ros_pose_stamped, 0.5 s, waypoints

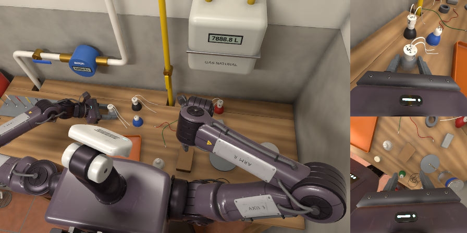R 272 -186 1009, 4 4 -100, 68 -73 0, 59. L 477 214 800, 40 -71 -58, -87 -50 0, 48. Camera -97 -211 1756, 52 12 -85, 16 -99 -4
right_pose: {position: {x: 0.2719, y: -0.1856, z: 1.0095}, orientation: {x: -0.931, y: -0.364, z: -0.027, w: 0.009}}
right_gripper: {position: 0.0588}
left_pose: {position: {x: 0.4766, y: 0.2140, z: 0.8000}, orientation: {x: 0.769, y: -0.446, z: 0.396, w: 0.230}}
left_gripper: {position: 0.0481}

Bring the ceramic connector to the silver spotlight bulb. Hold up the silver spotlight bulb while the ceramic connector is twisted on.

right_pose: {position: {x: 0.2720, y: -0.1866, z: 1.0092}, orientation: {x: -0.931, y: -0.364, z: -0.027, w: 0.009}}
left_pose: {position: {x: 0.4772, y: 0.2135, z: 0.7962}, orientation: {x: 0.769, y: -0.446, z: 0.397, w: 0.230}}
left_gripper: {position: 0.0382}
